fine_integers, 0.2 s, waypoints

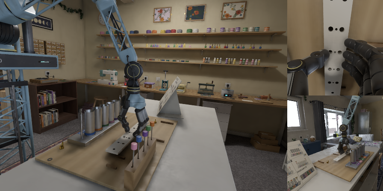R 704 215 57, 1 -2 -100, 100 10 1, 29, tips 0 -25 175, 30 28 178, 0 28 178, -30 28 178. Base. Camera 1042 -390 369, -42 88 -21, 90 44 5
70382,21459,5692,20944,23127,-83,2944,0,-2457,17541,3034,2817,17805,0,2817,17812,-3034,2823,17785,0,0,0

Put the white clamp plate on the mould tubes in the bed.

69927,21537,9679,20956,23156,-65,1493,0,-1420,17190,3034,2375,17707,0,2260,17652,-3034,2365,17631,5,2,2
